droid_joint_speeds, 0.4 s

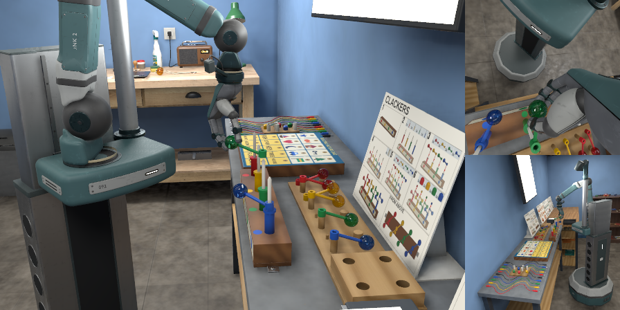R joints -46 -1 125 60 -133, 325 226 224, 57 -4 -82, -82 0 -57, 25, tips 16 26 124, 24 68 125, 6 65 125. Torso joints 618. Base. Camera 1101 -461 541, -71 63 -32, 67 74 -2

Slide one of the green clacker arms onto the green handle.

[0.09, 0.01, 0.00, 0.03, -0.41, 0.90, 0.000, 0.000, 0.000, 0.000, 0.000, 0.000, 0.000, 0.000, 0.000, 0.000, 0.000, 0.000, 0.000]
